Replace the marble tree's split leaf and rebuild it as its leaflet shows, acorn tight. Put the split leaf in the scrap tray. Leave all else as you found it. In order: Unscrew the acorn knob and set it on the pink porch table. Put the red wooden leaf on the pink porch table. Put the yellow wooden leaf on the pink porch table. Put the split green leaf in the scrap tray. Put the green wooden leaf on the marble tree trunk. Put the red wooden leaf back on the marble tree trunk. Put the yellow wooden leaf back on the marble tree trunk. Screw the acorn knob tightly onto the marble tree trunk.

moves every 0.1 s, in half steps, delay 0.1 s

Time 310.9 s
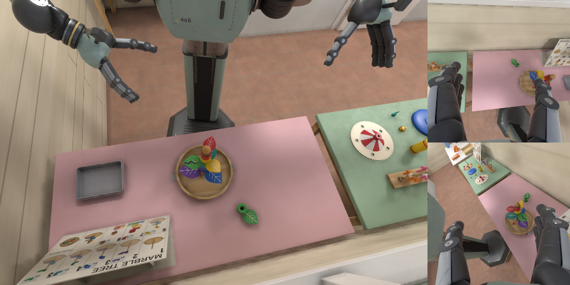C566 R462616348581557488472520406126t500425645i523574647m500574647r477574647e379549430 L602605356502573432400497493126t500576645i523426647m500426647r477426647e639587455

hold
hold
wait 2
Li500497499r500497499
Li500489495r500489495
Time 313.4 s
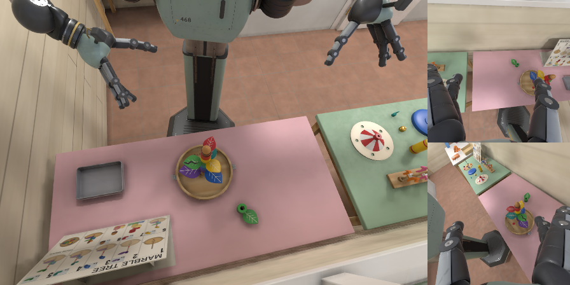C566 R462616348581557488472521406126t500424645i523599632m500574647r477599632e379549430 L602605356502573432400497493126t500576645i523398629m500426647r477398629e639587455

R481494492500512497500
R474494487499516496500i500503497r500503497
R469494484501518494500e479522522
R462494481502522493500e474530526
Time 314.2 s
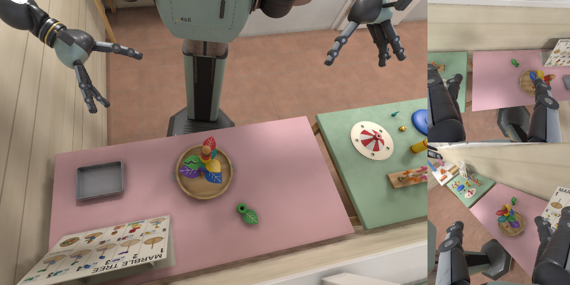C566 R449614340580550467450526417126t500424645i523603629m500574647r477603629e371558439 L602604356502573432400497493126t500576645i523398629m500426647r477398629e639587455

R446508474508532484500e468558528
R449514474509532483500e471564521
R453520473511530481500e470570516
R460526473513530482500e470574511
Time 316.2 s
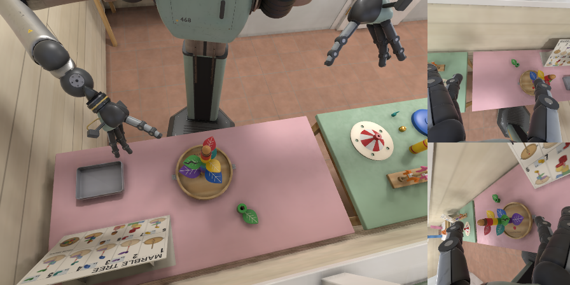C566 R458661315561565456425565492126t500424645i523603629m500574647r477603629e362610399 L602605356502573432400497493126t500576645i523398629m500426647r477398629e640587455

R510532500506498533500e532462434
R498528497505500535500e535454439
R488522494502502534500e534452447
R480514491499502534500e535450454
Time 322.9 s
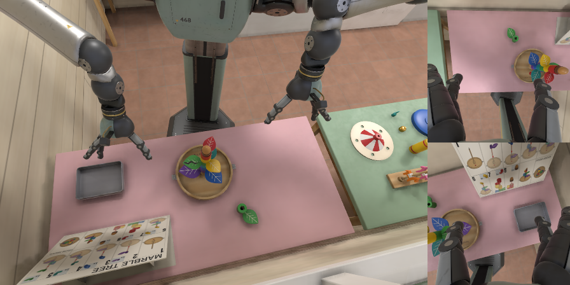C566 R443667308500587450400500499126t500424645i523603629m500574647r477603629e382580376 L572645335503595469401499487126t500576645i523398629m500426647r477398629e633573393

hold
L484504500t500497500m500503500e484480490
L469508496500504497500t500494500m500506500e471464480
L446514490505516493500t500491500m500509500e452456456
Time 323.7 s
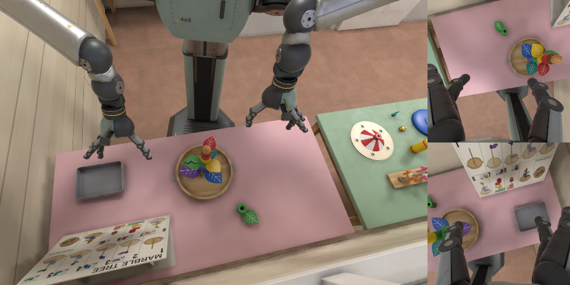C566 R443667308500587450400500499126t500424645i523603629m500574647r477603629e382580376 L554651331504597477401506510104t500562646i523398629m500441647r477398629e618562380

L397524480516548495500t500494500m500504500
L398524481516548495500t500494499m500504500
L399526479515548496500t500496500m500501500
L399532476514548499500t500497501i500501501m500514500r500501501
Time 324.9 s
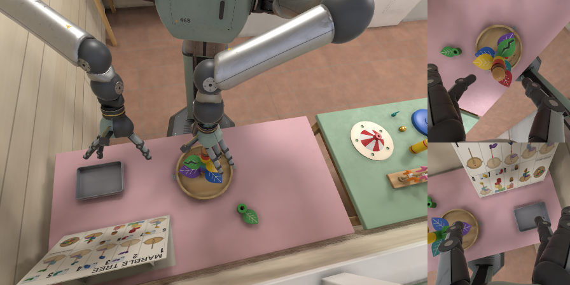C566 R443667308500587450400500499126t500424645i523603629m500574647r477603629e382580376 L508672321501600500434500575084t500552645i523398630m500450647r477398630e570568349

hold
hold
hold
L504500502
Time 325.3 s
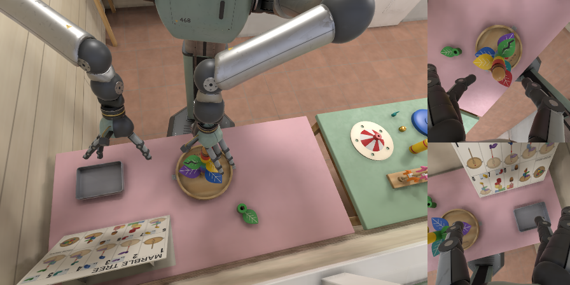C566 R443667308500587450400500499126t500424645i523603629m500574647r477603629e382580376 L507672321501600500434500575084t500552645i523398629m500450647r477398629e570568349

L506500501
L504498502
hold
hold
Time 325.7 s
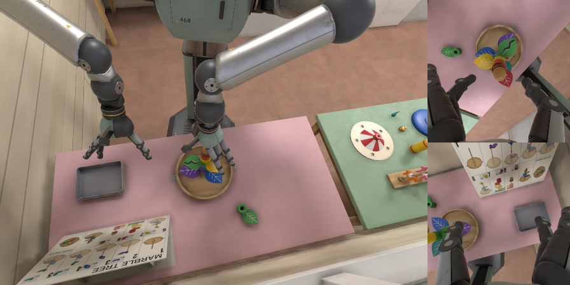C566 R443667308500587450400500499126t500424645i523603629m500574647r477603629e382580376 L508672321501600500434500575084t500552645i523398629m500450647r477398629e570568349

hold
L504506505t500496500m500503500
L505514506t500492500m500506500
L505526506t500490500m500510500
L505534506t500490500m500511500
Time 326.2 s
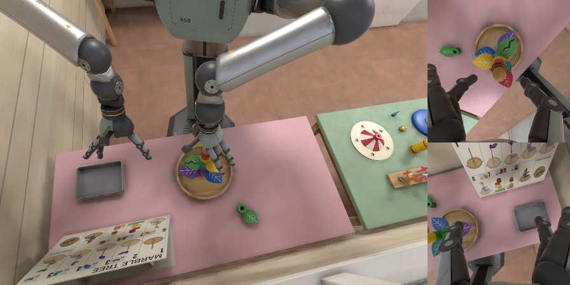C566 R443667308500587450400500499126t500424645i523603629m500574647r477603629e382580376 L508674321501600500434500575076t500548645i523398629m500454647r477398629e570569349

L504540505m500512500
L502538503t500494500m500512500
L502528503t500493500m500512500
L502518503t500491500m500512500
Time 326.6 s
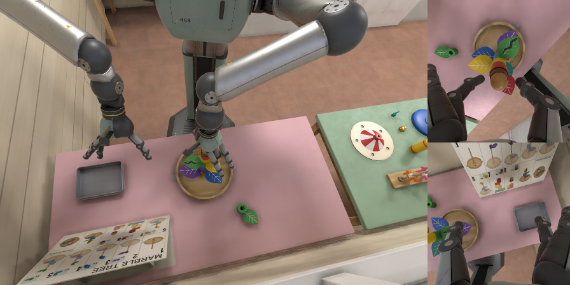C566 R443667308500587450400500499126t500424645i523603629m500574647r477603629e382580376 L509683322501600500434500575051t500539645i523398629m500470647r477398629e570575346

L502508503t500489500m500512500
L502502503t500488500m500511500
Lt500488500m500501500
Lt500488500
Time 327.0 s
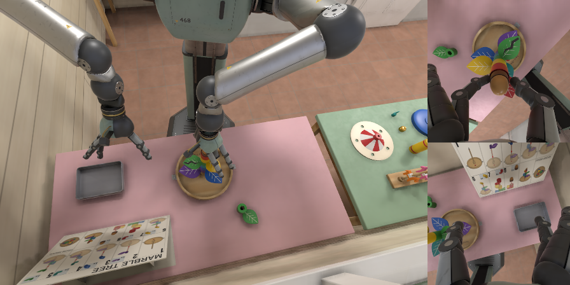C566 R443667308500587450400500499126t500424645i523603629m500574647r477603629e382580376 L509685322501600500434501575032t500528645i523398629m500478648r477398629e570575346

Lt500496498i500501501m500512496r500501501
L501498502500492500500t500486494i500505504m500531487r500505504
L503498500500454500500t500477489i500506505m500544476r500506505
L501498502501414502500t500474488i500506505m500545474r500506505
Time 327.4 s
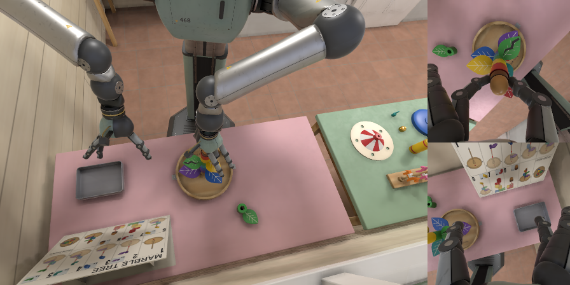C566 R443667308500587450400500499126t500424645i523603629m500574647r477603629e382580376 L509685322501600500429501570028t500525645i523400631m500479647r477400631e570576346

L501498504501394502500t500472487i500506505m500544474r500506505
L501498504500390500500i500506505r500506505
L501498502500388500500i500507505r500507505
L501496502500390500500i500506504r500507504
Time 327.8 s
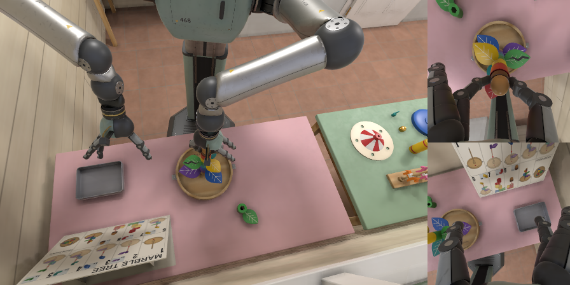C566 R443667308500587450400500499126t500424645i523603629m500574647r477603629e382580376 L509685322501600500400501499027t500525645i523407637m500480647r477407637e572581344

L501496502501390502500e506522495
L501498502500388503500i500504502r500505503e504506499
L503496500498390501500i500504502r500507504e500500500
L503496500500388500500i500504502
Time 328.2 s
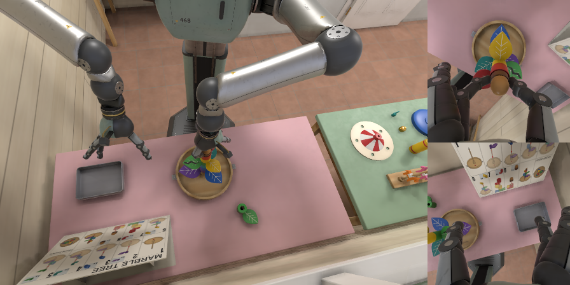C566 R443667308500587450400500499126t500424645i523603629m500574647r477603629e382580376 L509685322500600500433500426027t500525644i523413641m500480647r477414641e574585343

L503498500501388502500i500505502r500504502e500500500
L503498500501390502500
L504496502500392500500i500505502r500502501e498496501
L506496501500390500500e497490502
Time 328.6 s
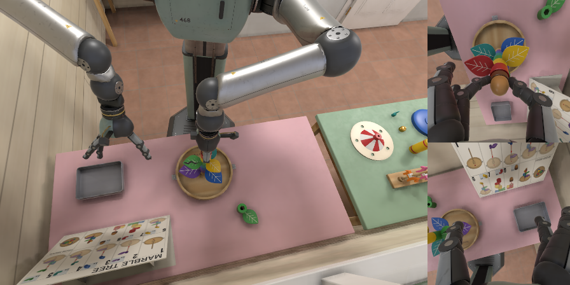C566 R443667308500587450400500499126t500424645i523603629m500574647r477603629e382580376 L508685322500600501510501401027t500525644i523419643m500480647r477419644e575586343

L504496502500390500500
L504496502500390500500e500500500
L506496501500388500500e500498500
L505496503500388500500e497498500
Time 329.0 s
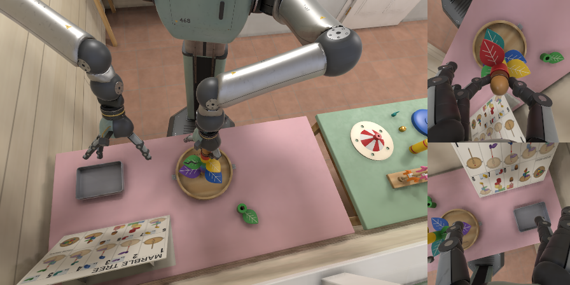C566 R443668308500587450400500499126t500424645i523603629m500574647r477603629e382580376 L508684322499600500580501440027t500524644i523421644m500480647r477420645e575585343

L505496503500388500500e497498500
L505496503500388500500
L505496503500388500500e497500500
L505496503500388500500e496496501
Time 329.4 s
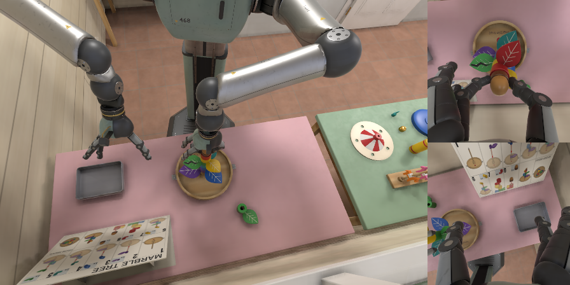C566 R443668308500587450400500499126t500424645i523603629m500574647r477603629e382580376 L508684322500600499598500519027t500524644i523421644m500480647r477421645e575586343

L505496503500390500500e493494501
L504496505501390502500e496494501
L504496505501390502500
L504496505501398502500
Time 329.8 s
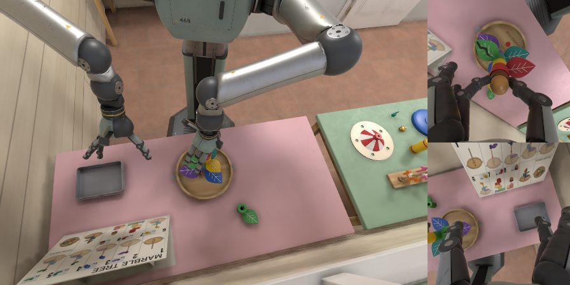C566 R443667308500587450400500499126t500424645i523603629m500574647r477603629e382580376 L508684322500600499552501585027t500524644i523421644m500480647r477421645e574585343

L504496505502436499500
L504498505502476499500
L501498504500496500500
hold
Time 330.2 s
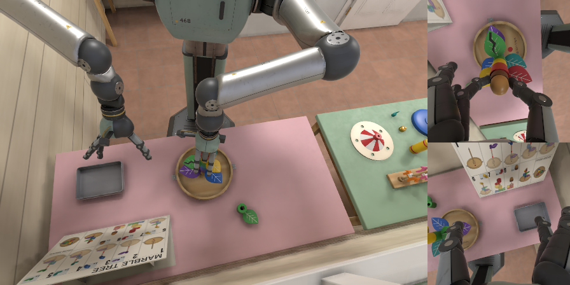C566 R443667308500587450400500499126t500424645i523603629m500574647r477603629e382580377 L508684322501600499515500599027t500524644i523421644m500480647r477421645e575588343

hold
L502496503500504500500t500479492i500501501m500535483
Lt500493498i500501500m500513496
L501498504500504500500t500501500i500500499m500500501
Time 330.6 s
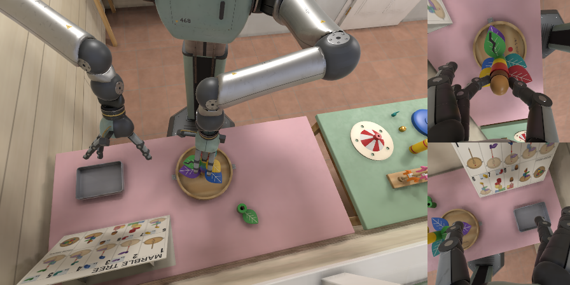C566 R443667308500587450400500499126t500424645i523603629m500574647r477603629e382580376 L508684322500600499516501599027t500525644i523421645m500480647r477421645e575588343

L501498504500514500500i500499500m500499500e496492501
L502498503500552500500t500501500i500499500
L502498503500590500500m500501499
L502498503500610500500t500503500m500499499e491478505
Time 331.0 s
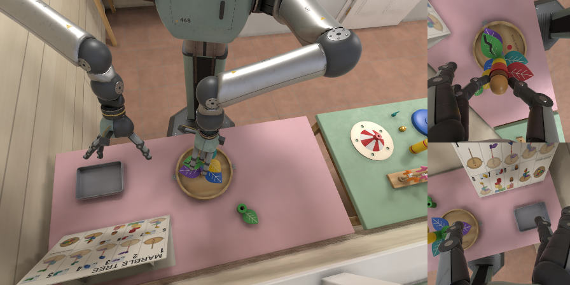C566 R443667308500587450400500499126t500424645i523603629m500574647r477603629e382580376 L509684322500600499542501591032t500526644i523421644m500477648r477421645e575586343

L500498503499614498500t500506500i500492496m500494499r500492496
L501498504499614498500i500486492m500494498r500487492
L501498504500612500500t500503500i500486492m500495499r500487492e488476507
L501498502500612500500t500500501i500487491m500499500r500488492
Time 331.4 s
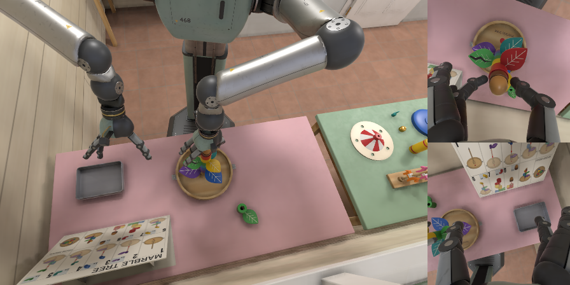C566 R443667308500587450400500499126t500424645i523603629m500574647r477603629e382580376 L508684322500600499596500528042t500531645i523412640m500472646r477412640e573581344

L501498502499612498500t500499500i500489492r500489491
L501498502497614500500r500492493e485474507
L502498503500612500500i500495496
L502496503500612500500r500498498e482474509
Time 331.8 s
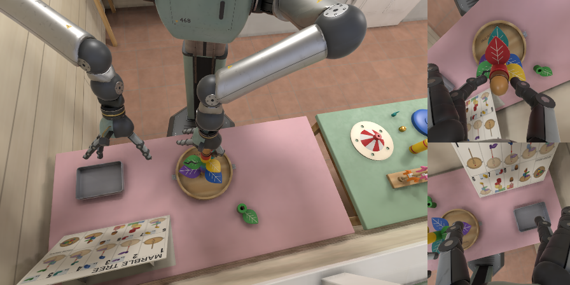C566 R443667308500587450400500499126t500424645i523603629m500574647r477603629e382580376 L508684322500600499585500447042t500530645i523399630m500471647r477402633e570575346

L502498503500614500500
L501498502497614500500r500498498
L502498503497612500500e488490504
L502498503500614500500
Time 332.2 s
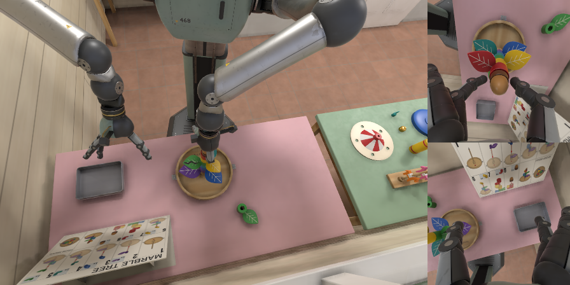C566 R443667308500587450400500499126t500424645i523603629m500574647r477603629e382580376 L508684322500600500516500401041t500530645i523398630m500471647r477404635e567570348

L501498502500612500500e498504497
L503498500497612500500r500495496
L504500502499614498500e498504497
L502498503499614498500e498506497
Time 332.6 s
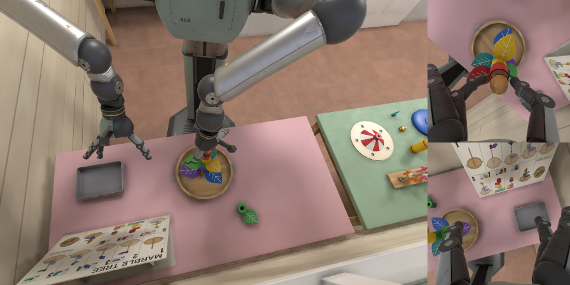C566 R443667308500587450400500499126t500424645i523603629m500574647r477603629e382580376 L509684322500600500436500423041t500530645i523398630m500471647r477403634e566569349

L500498503500612500500r500496496e500506497
L501498502498612501500r500497497e497502500
L502498503498612501500r500497497e497500500
L502498503499614498500e494500499
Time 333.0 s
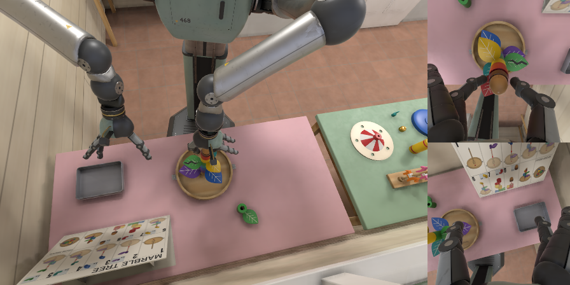C566 R443667308500587450400500499126t500424645i523603629m500574647r477603629e382580376 L509684322500600500400500497041t500530645i523398630m500471647r477401632e566569349

L503498500499612498500e494500499
L501498502500612500500e500506497
L501498502500614500500
L501500502497614500500
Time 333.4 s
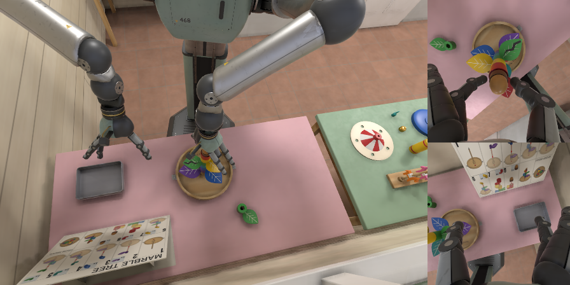C566 R443667308500587450400500499126t500424645i523603629m500574647r477603629e382580376 L508684322501600500431500573041t500530645i523398630m500471647r477401632e566569349

L501498502497606500500
L501498504500566500500
L502498503
hold
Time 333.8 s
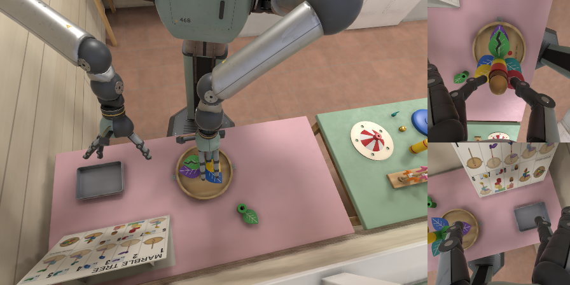C566 R443667308500587450400500499126t500424645i523603629m500574647r477603629e382580376 L508684322501600500486500599041t500530645i523398630m500471647r477401632e563565350

hold
L504498502500498500500t500499500m500502500
L504498502500496500500t500495500m500505500
L501498502500494500500t500492500m500508500
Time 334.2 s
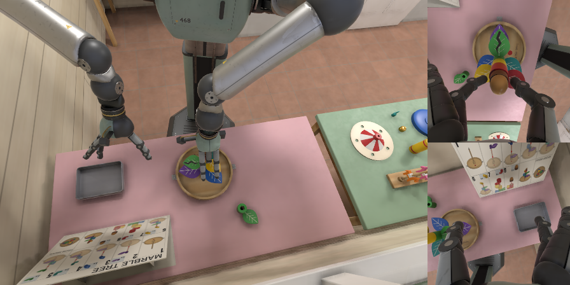C566 R443667308500587450400500499126t500424645i523603629m500574647r477603629e382580376 L509684322501600500485500599040t500530645i523398630m500472647r477401632e563565351

L501500502500488500500t500489500m500510500
L502500503500450500500t500498500m500504499r500497497
L504498502500410500500t500489496i500502501m500519493r500499499
L503500500501392502500t500478491i500505504m500534483r500502502
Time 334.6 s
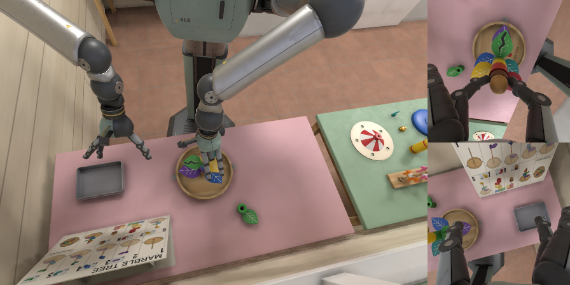C566 R443667308500587450400500499126t500424645i523603629m500574647r477603629e382580376 L509684322501600500460500591030t500525645i523398630m500477647r477401632e564566350

L503500500501388502500t500473487i500506505m500540477r500505504
L504498502500388500500i500506505m500539478r500506504
L502498503500388500500t500471487i500506505m500540478r500506504
L502498503500386500500i500507505r500506504
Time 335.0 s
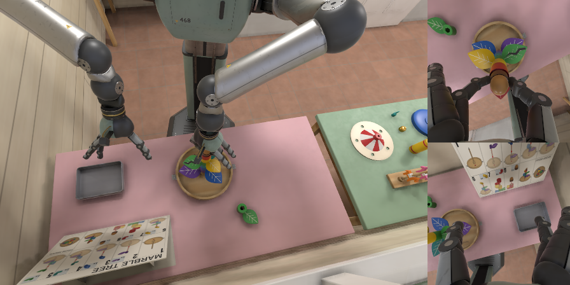C566 R443667308500587450400500499126t500424645i523603629m500574647r477603629e382580376 L509684322500600500405500531027t500524644i523405635m500479646r477407637e569573347

L504498502500388500500i500507505r500507504
L504498502500388500500r500507504e509524493
L504498502501388502500i500504503r500506503
L504498502501388502500r500506503
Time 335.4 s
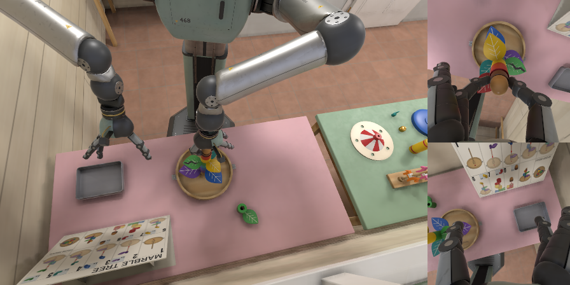C566 R443667308500587450400500499126t500424645i523603629m500574647r477603629e382580376 L509684322500600500414500449027t500524644i523411640m500479646r477415642e572579345

L504498502500390500500i500501500r500505503
L504498502500386500500i500499499r500505502e505522493
L504498502501388502500
L504498502501386502500e500502500
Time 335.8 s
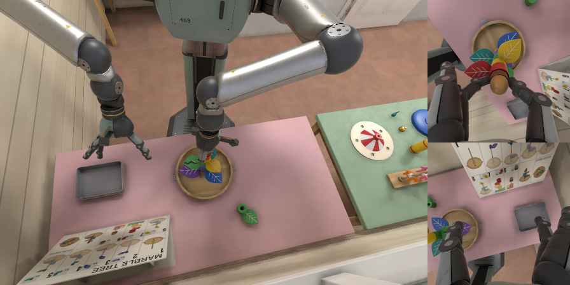C566 R443667308500587450400500499126t500424645i523603629m500574647r477603629e382580376 L508684322500600500480500402027t500524644i523416643m500479646r477421645e574584344

L504496502500386500500
L504496502500390500500e496494501
L504498502501390502500e496494501
L502498503500388500500
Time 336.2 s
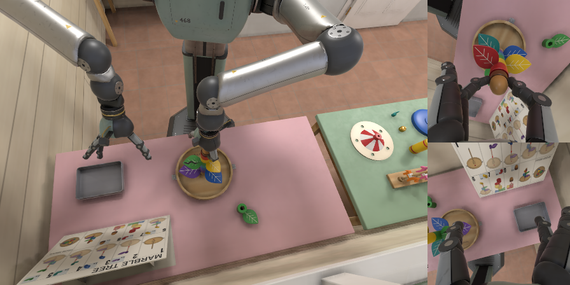C566 R443667308500587450400500499126t500424645i523603629m500574647r477603629e382580376 L508684322499600500559500420027t500523644i523416643m500479646r477422645e575585344

L502498503500386500500e497498500
L502498503501388502500
L502498503501386502500e496494501
L502498503501388502500
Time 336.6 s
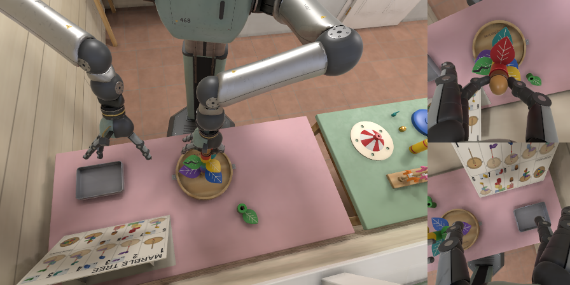C566 R443667308500587450400500499126t500424645i523603629m500574647r477603629e382580376 L508684322500600499600500492027t500523644i523416643m500479646r477422645e575585343

L502498503500390500500e496502498
L502498503501388502500e493494501
L501498502501388502500
L501498502500388500500
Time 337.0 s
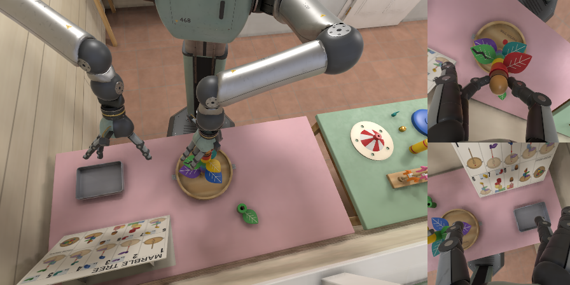C566 R443668308500587450400500499126t500424645i523603629m500574647r477603629e382580376 L508684322500600499573500569027t500523644i523416643m500479646r477422645e574584344

L502498503500394500500e501522494
L501498502500432500500
hold
hold
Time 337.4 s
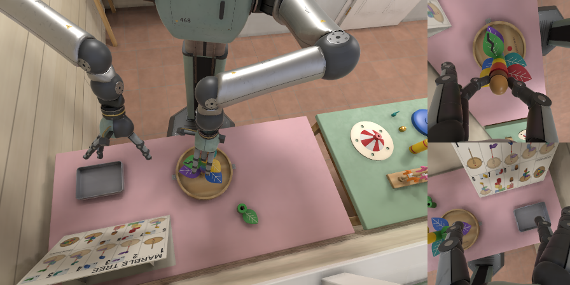C566 R443667308500587450400500499126t500424645i523603629m500574647r477603629e382580376 L508684322501600500520500598027t500523644i523416643m500479646r477422645e575588343

hold
Lt500485495i500498499m500523491
L501498502500504500500t500501500i500499500m500501500
L501498502500506500500m500499500
L502498503500512500500
